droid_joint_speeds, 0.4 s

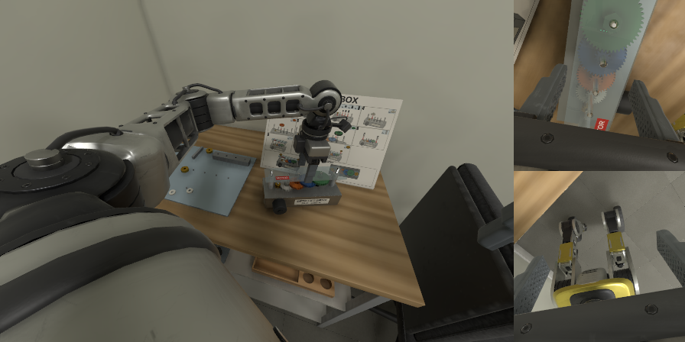R joints 110 34 -71 118 -60 107 -88, 300 -99 324, 0 0 -100, 0 -100 0, 110. L joints 78 47 -76 98 -97 96 7, 465 223 122, 0 0 -100, -67 -75 0, 64. Torso joints 439. Base. Head 45 43. Camera 99 59 467, 52 52 -68, 71 -71 0

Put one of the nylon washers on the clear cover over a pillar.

[0.00, -0.01, 0.00, 0.00, 0.00, 0.00, 0.00, 0.00, 0.08, 0.38, 0.13, 0.34, 0.18, 0.15, -0.13, 0.72, 0.000, 0.000, 0.000, 0.000, 0.00, 0.00]
